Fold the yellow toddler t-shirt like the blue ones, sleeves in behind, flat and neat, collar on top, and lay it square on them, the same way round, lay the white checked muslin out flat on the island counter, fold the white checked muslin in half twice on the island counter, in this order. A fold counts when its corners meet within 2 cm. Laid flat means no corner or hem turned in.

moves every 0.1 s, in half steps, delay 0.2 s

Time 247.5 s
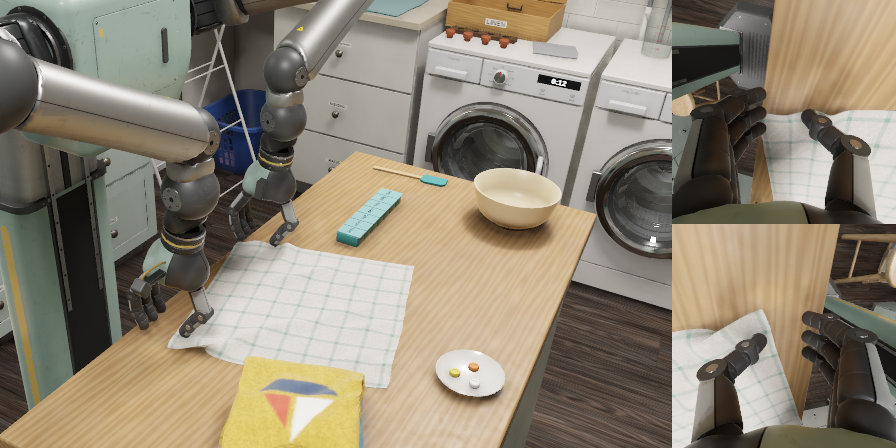C530 R448676469481598507409480536039t500471644i523528647m500528647r477528647e420567418 L477675536484599505593517467039t500529645i523472647m500472647r477472647e520565587

R502504511501502501500 L510500508
R504504513501502501500t500496502 L511500506500502500500t500502500e498494504
R504504516501502501500 L511500506500502500500
R504504516501502501500 L511500506
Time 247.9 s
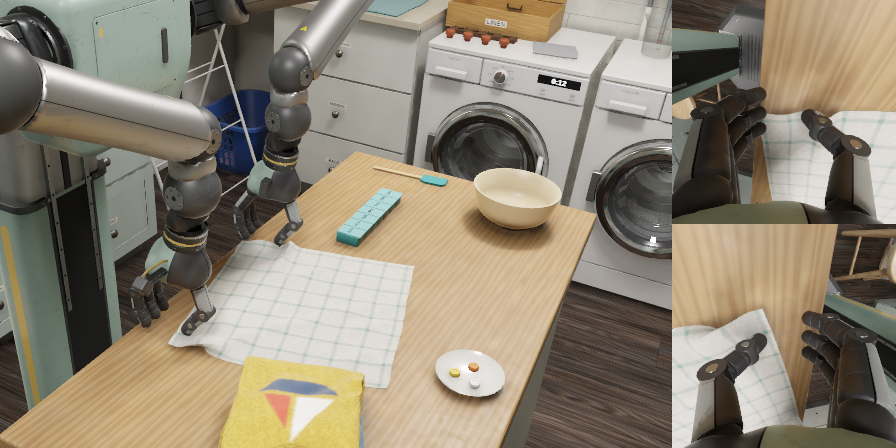C530 R449676471481598508410480538039t500472645i523528647m500528647r477528647e421567418 L479675537484599506592517465039t500529645i523472647m500472647r477472647e520565588

R504504516501502501500 L514500509500502500500
R506504516501504501500t500495501 L517500509500504500500
R506504516 L517500509
R506504516501502501500t500494501 L518500511501502501500
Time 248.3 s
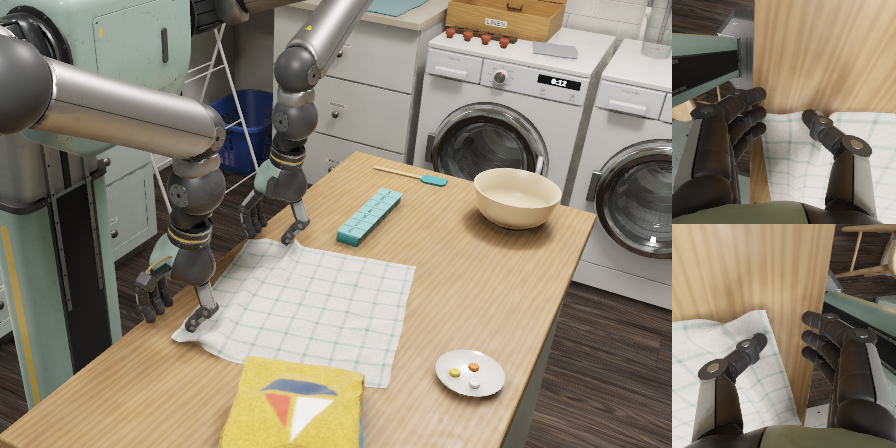C530 R450676473481598508411480540039t500472645i523528647m500528647r477528647e423567419 L482675538485599506591517463040t500530645i523472647m500472647r477472647e520564591

R505504517 L515500511
R504504513 L510500508500502500500
Lt500502501
hold
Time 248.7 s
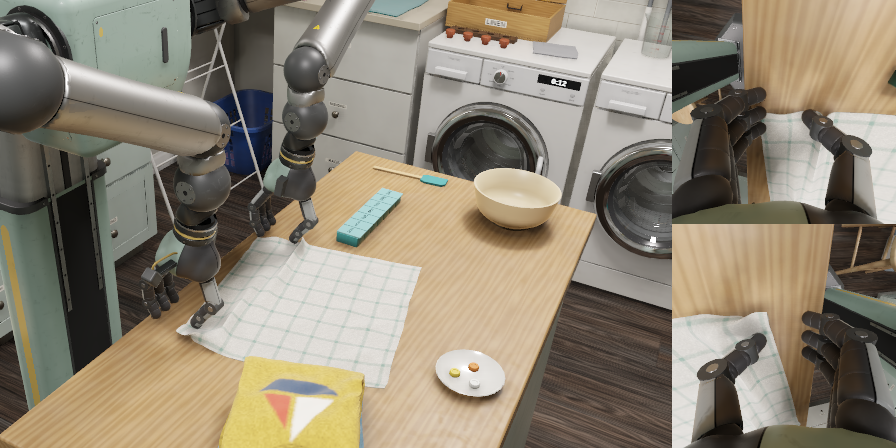C530 R451676475481598508411480541040t500470645i523528647m500528647r477528647e426567420 L485675540484598507591517462040t500530645i523472647m500472647r477472647e521564593

hold
R498502504 L500496500
R498490504e507488502 L500486500e500484497
R498472504e507470502 L499470501t500501500e500468497
R500456503t500499500e503458500 L497456503t500499500e500458500
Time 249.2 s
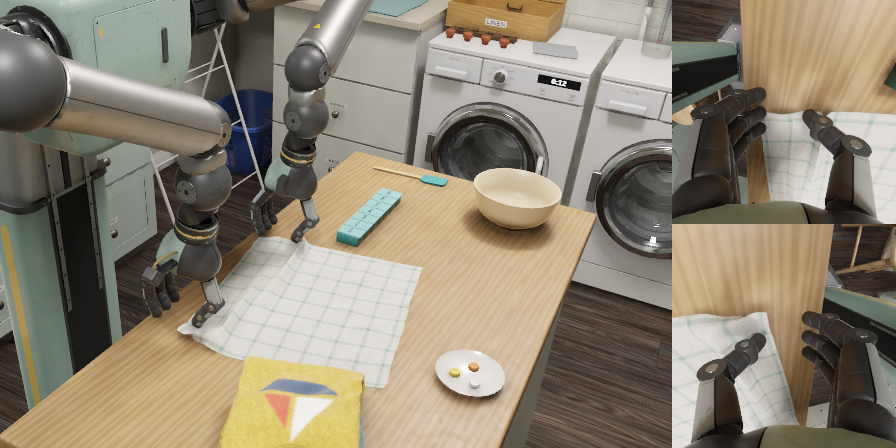C530 R451675476481598509411479541042t500468646i523528647m500528647r477528647e426566420 L486674540484598507591517462041t500531645i523472647m500472647r477472647e521562593

R497448503t500503499e497454500 L497448503e498454504
R497452503e499458501 L499450501e500458503
R499458501t500503499e503462500 L496458501e501462499
R500458500e503460500 L497460500e501460499
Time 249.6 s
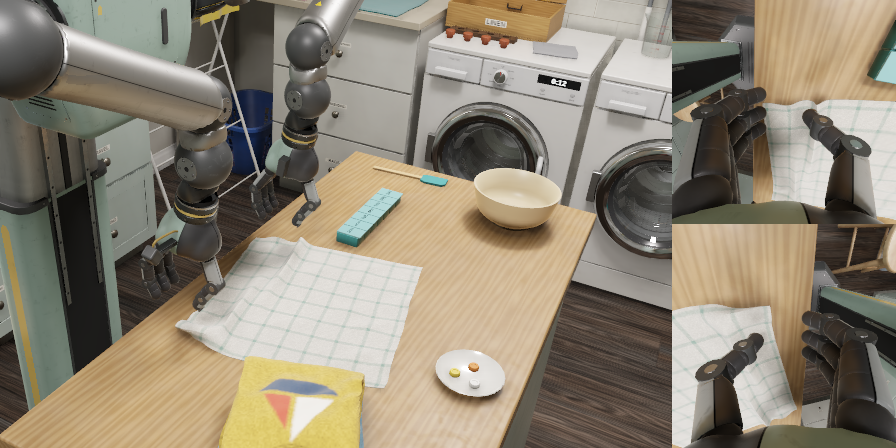C530 R451665476481598509411479541042t500468645i523528647m500528647r477528647e426556420 L486663540484599507591517462040t500530645i523472647m500472647r477472647e520552594

R501458501e501458501 L500458500e501460499
R497460503e501462501 L499460501e500462500
R497462503e501466501 L497464503e500466500
R499470501e503470500 L497470503e501470499
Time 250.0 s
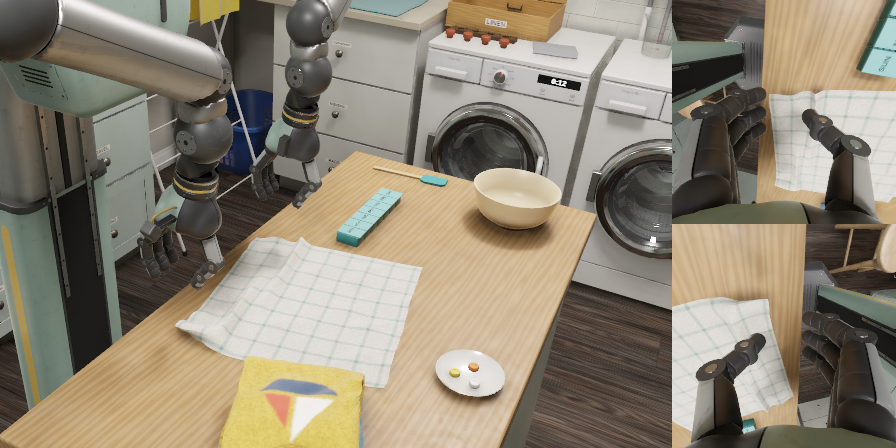C530 R452656476481598509411479541041t500470645i523528647m500528647r477528647e426547421 L486654540484598507591517462040t500530645i523472647m500472647r477472647e520543594

R499482501e508478500 L499482501e503480494
hold
hold
hold
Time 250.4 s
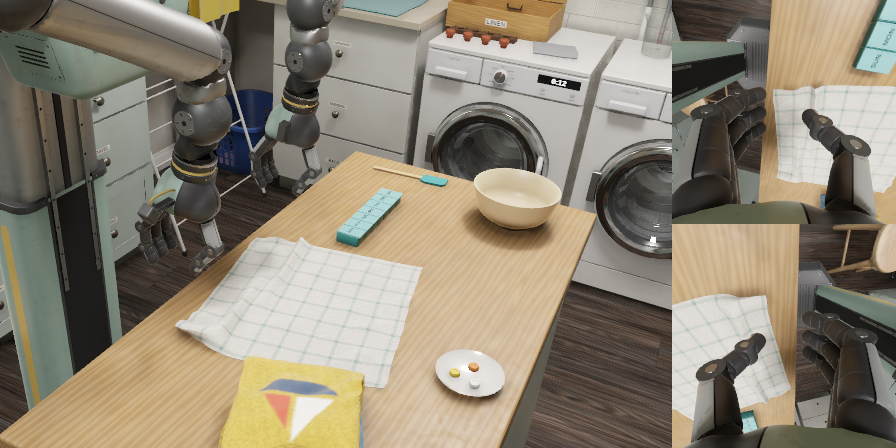C530 R451652476481598509411479541041t500470645i523528647m500528647r477528647e426542421 L485650540484598507591517462040t500530645i523472647m500472647r477472647e521539593

hold
R499500501i500499500m500499500r500499500 L499500501
R506508495499502496500t500501500 L499512493497498497500t500502500i500498500m500498500r500498500
R512518486497502494500i500498500r500498500 L499524484499496496500t500501500i500499500m500499500r500499500
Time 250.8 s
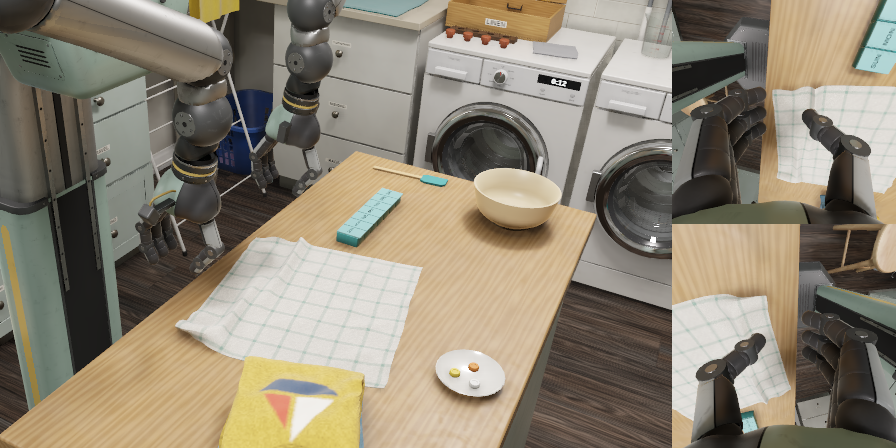C530 R452652476481598509411479541040t500470645i523528647m500528647r477528647e426542420 L486651540484598507591517462040t500530645i523472647m500472647r477472647e521539593

R514522482497502494500t500502500m500498500 L499528482499496496500t500504500i500496500m500496500r500496500
R514522482496502493500t500505499i500497499m500497499r500497499 L500530479497496494500t500501500i500499500m500499500r500499500
R513520485496502493500t500502500i500499500m500499500r500499500 L499528482497494494500t500504500i500496500m500496500r500496500
R513518488496500493500t500502500i500498500m500498500r500498500 L498526486497494494500t500501500i500499500m500499500r500499500
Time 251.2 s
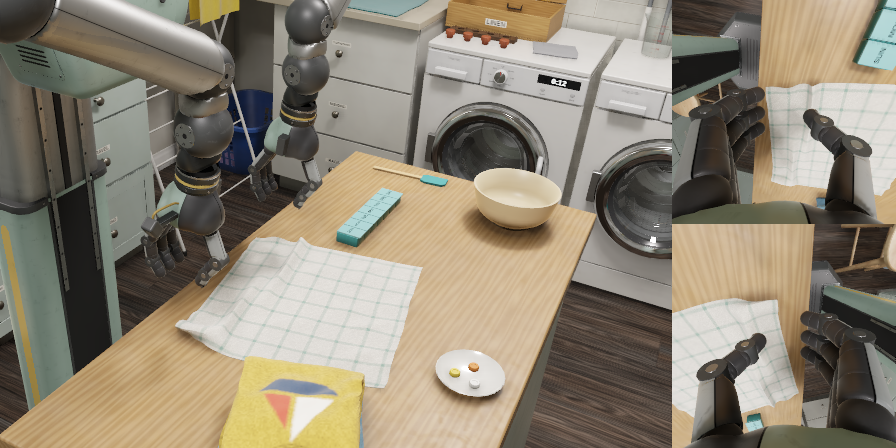C530 R455657472485599507411484543037t500472645i523526647m500526647r477526647e426545420 L486657536487599505592514464045t500532645i523470647m500470647r477469647e521543588

R512518489496500493500i500499500m500499500r500499500e499522493 L499524487497496494500t500504500i500496500m500496500r500496500
R509518489497502494500t500502500 L501522486497496494500t500501500i500499500m500499500r500499500
R508518490497502494500t500505499i500497499m500497499r500497499 L499524487497496494500t500504500i500496500m500496500r500496500
R506518492496502493500t500502500i500498500m500498500r500498500e496524496 L499522490497496494500t500501500i500499500m500499500r500499500
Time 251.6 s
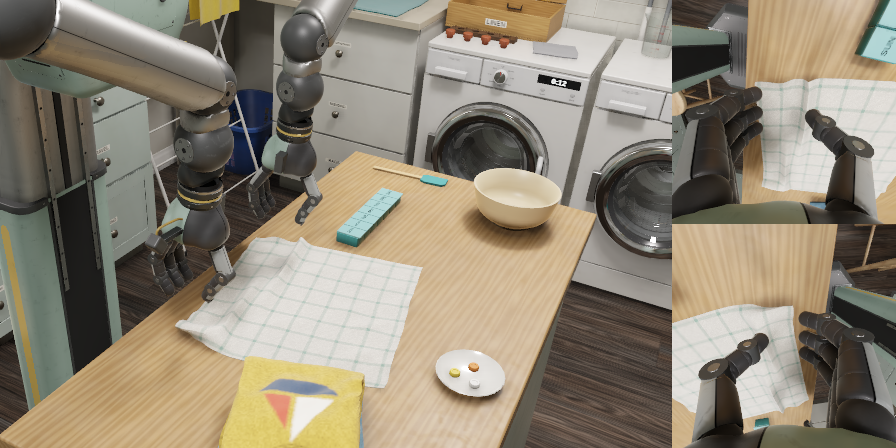C530 R458661469490599505411489544033t500474645i523525646m500524647r477524647e426549418 L486663532491600503594509468050t500535645i523467647m500467647r477467647e521548583

R506516495496502493500i500499500e496522496 L499520493497496494500t500504500i500496500m500496500r500496500e498512483
R503516497496500493500 L499520496497496494500t500501500i500499500m500499500r500499500
R503514497496500493500t500501500 L497518497497496494500t500504500i500496500m500496500r500496500
R500514500497502494500t500504499i500498500m500498500r500498500e493524493 L497518500499496496500t500507500i500493500m500493500r500493500
